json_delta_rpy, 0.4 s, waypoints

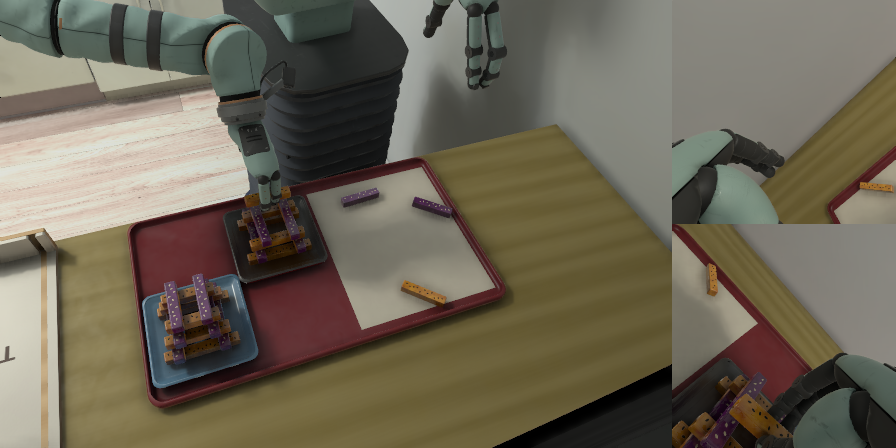R 412 -256 950, 0 0 -100, 100 -10 0, 10, tips 13 28 104, 18 50 105, 3 51 105. L 490 -50 1186, 0 0 -100, -100 0 0, 81, tips 13 10 103, 18 -89 104, 3 -89 105. Camera 858 -378 1497, -53 28 -80, 42 91 5

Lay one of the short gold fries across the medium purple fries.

{"right": {"position": {"x": 0.0, "y": -0.5, "z": -17.7}, "rotation": {"roll": 0.1, "pitch": 0.1, "yaw": -1.5}, "grip": 0.00, "thumb": {"thumb_x": 0.8, "thumb_y": 5.4, "thumb_z": -1.6}, "index": {"index_x": -0.3, "index_y": -4.3, "index_z": -1.3}, "middle": {"middle_x": 0.1, "middle_y": -1.2, "middle_z": 0.0}}, "left": {"position": {"x": -0.2, "y": -0.1, "z": 0.0}, "rotation": {"roll": 0.0, "pitch": -0.1, "yaw": 0.0}}}
